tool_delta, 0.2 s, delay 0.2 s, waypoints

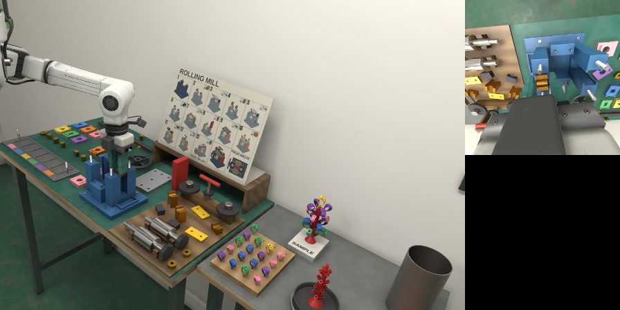R -286 597 991, 2 100 -1, -85 2 52, 29. Base. Camera 741, 6 46 89, 99 -12 0

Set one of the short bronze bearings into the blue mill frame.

R502508501498500482510 B500500500
